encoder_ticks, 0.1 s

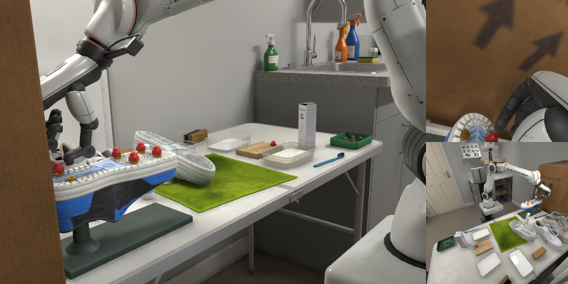R joints -34 18 88 16 53 -66, 549 448 863, 2 2 -100, 34 94 2, 8, tips 25 46 154, 25 89 157, 8 62 105, -14 57 94, -30 55 85. Torso joints 282. Base. Camera -112 767 1072, 66 -71 -24, -74 -67 -3
1660,2255,3045,2232,2649,1295,8,25,46,154,25,89,157,8,62,105,-14,57,94,-30,55,85,282,0,0,2048

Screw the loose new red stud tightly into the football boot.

1689,2321,2955,2260,2817,1048,8,25,45,154,25,88,157,9,62,105,-14,58,93,-30,56,84,282,0,0,2048
